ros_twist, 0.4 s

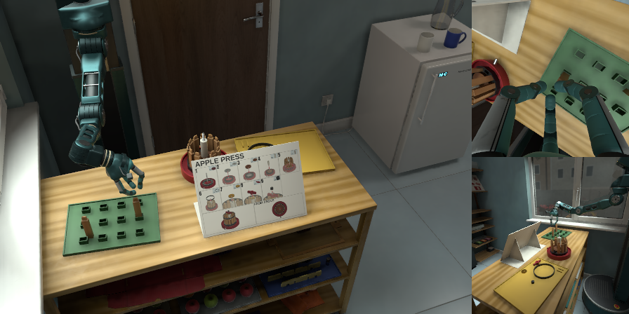R 671 12 176, 6 34 -94, -18 -92 -34, 17, tips 0 -16 152, 14 8 152, -15 8 152. Base. Camera 1909 -59 1344, -71 26 -65, 35 94 -1

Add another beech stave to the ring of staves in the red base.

twist: {linear: {x: 0.000, y: 0.000, z: -0.022}, angular: {x: 0.00, y: 0.00, z: 0.00}}
gripper: {position: 0.017}
thumb: {thumb_x: 0.000, thumb_y: 0.000, thumb_z: 0.000}
index: {index_x: 0.000, index_y: 0.000, index_z: 0.000}
middle: {middle_x: 0.000, middle_y: 0.000, middle_z: 0.000}
cmd_vel: {linear: {x: 0.000, y: 0.000}, angular: {z: 0.000}}
